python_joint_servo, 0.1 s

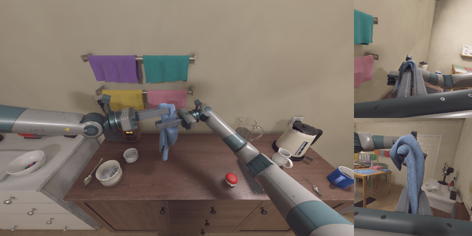R joints 54 18 -45 84 131 -70 -66, 576 88 458, -38 93 0, 93 38 0, 14. L joints 114 55 -126 130 -82 -21 -172, 559 50 547, 37 -93 0, -90 -36 26, 4. Torso joints 751. Base. Head 0 35. Camera 144 1 801, 82 0 -58, 0 -100 0
right.servo_j([0.945, 0.320, -0.782, 1.467, 2.287, -1.230, -1.149])
right.gripper.move(0.014)
left.servo_j([1.994, 0.958, -2.194, 2.268, -1.439, -0.362, -2.997])
left.gripper.move(0.004)
torso.move(0.751)
base.move(0.000, 0.000, 0.000)
head.move(0.000, 0.610)

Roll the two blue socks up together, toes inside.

left.servo_j([1.994, 0.958, -2.194, 2.268, -1.439, -0.363, -2.998])
head.move(-0.002, 0.610)
